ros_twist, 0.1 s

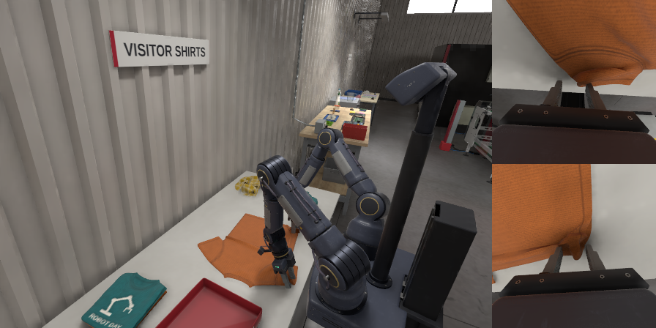R 403 -273 32, -8 -1 -100, 10 -99 0, 45. L 266 59 27, -40 -4 -91, 11 -99 0, 46. Base. Camera -31 853 889, 52 -76 -39, -82 -58 4

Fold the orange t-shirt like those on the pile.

right_twist: {linear: {x: 0.002, y: 0.003, z: 0.001}, angular: {x: 0.02, y: 0.04, z: 0.00}}
right_gripper: {position: 0.050}
left_twist: {linear: {x: -0.002, y: 0.003, z: 0.002}, angular: {x: -0.01, y: -0.04, z: 0.00}}
left_gripper: {position: 0.050}
cmd_vel: {linear: {x: 0.000, y: 0.000}, angular: {z: 0.00}}
